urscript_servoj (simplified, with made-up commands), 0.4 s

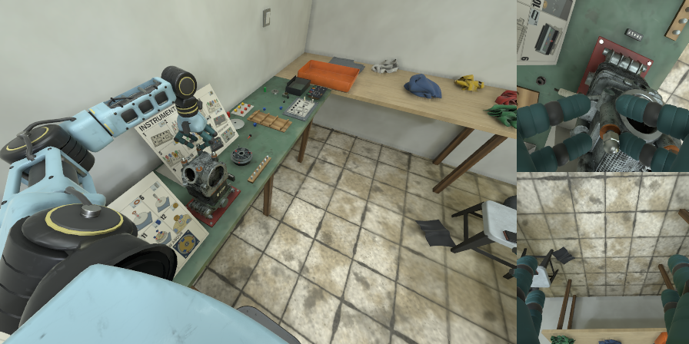R joints -13 91 31 128 90 -88 -51, 420 -340 1137, 34 0 -94, 0 100 0, 112, tips 19 -66 131, 19 66 131, -19 66 131, -19 -66 131. L joints 42 78 -37 92 81 -96 123, 443 479 1023, 0 0 -100, 40 -92 0, 18, tips 19 17 109, 19 -17 109, -19 -17 109, -19 20 110. Torso joints 767. Base. Head 31 49. Camera 121 41 1464, 56 34 -75, 52 -85 0
right: servoj([-0.2289, 1.5944, 0.5426, 2.2375, 1.5678, -1.5300, -0.8897])
right: rq_move(0)
right: set_thumb([0.019, -0.066, 0.131])
right: set_index([0.019, 0.066, 0.131])
right: set_middle([-0.019, 0.066, 0.131])
right: set_ring([-0.019, -0.066, 0.131])
left: servoj([0.7404, 1.3637, -0.6482, 1.6118, 1.4202, -1.6717, 2.1473])
left: rq_move(215)
left: set_thumb([0.019, 0.017, 0.109])
left: set_index([0.019, -0.017, 0.109])
left: set_middle([-0.019, -0.017, 0.109])
left: set_ring([-0.019, 0.020, 0.110])
set_torso([0.767])
set_base([0.000, 0.000, 0.0000])
set_head([0.5483, 0.8502])

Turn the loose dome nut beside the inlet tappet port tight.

right: servoj([-0.2315, 1.6005, 0.5408, 2.2338, 1.5697, -1.5244, -0.8902])
left: servoj([0.7620, 1.3150, -0.6499, 1.6162, 1.3919, -1.7005, 2.1798])
left: set_index([0.019, -0.017, 0.108])
left: set_ring([-0.019, 0.017, 0.109])
set_base([0.000, 0.000, 0.0010])
